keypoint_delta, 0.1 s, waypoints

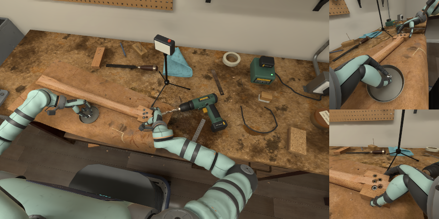R -107 725 332, -64 71 30, 42 -1 91, 67, tips 12 0 105, 18 79 106, 2 79 106. L -399 729 349, 36 85 -40, -75 0 -66, 1, tips 13 -29 104, 13 -49 105, 5 -36 60. Base. Camera 750, -3 89 45, 100 4 0

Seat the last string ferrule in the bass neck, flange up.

R500499499506500515495500488t502526499i500482500m500490500 L486514512529477484521477479t500499499i500501499m500500500 B500501500
